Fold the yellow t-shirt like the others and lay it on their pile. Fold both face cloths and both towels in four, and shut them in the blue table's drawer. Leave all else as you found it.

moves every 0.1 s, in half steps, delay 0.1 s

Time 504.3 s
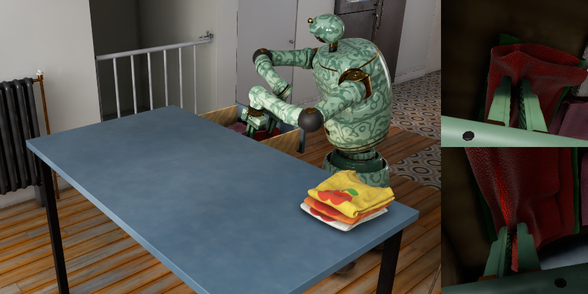C523 R553706772483598512437480575009e545635833 L528706750487598515437480575010e580656686

R505508497492500493500 L503508497
hold
hold
R502498501
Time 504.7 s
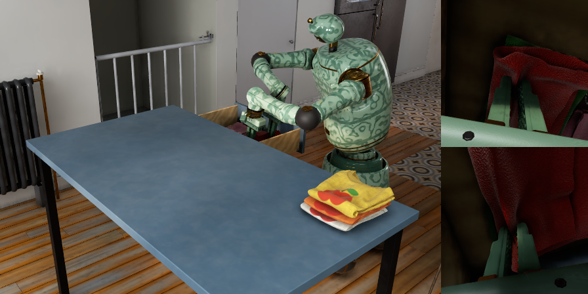C523 R554707771486599508436485575008e544637835 L529708750491599511436485576010e579656687

R502500501499500497500 L500500500496498499500
R502510501492500493500 L501508498492498493500
R504520501485500487500e493540535 L501518498485500489500
R502522501485500487500e494544538 L500522500485500489500
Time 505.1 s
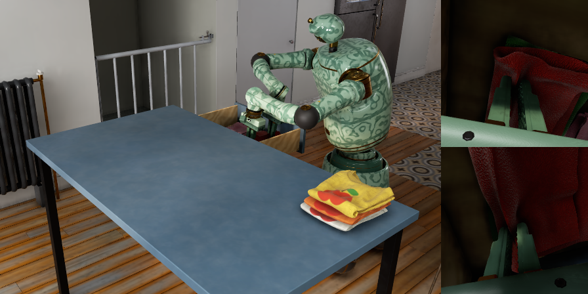C523 R554709771489599504436490576008e544638837 L529709750494600508435490576010e578656688

R504520501489500490500 L502520501489500490500
R504512501494500494500 L503510499493500496500
L501504498496500499500
hold
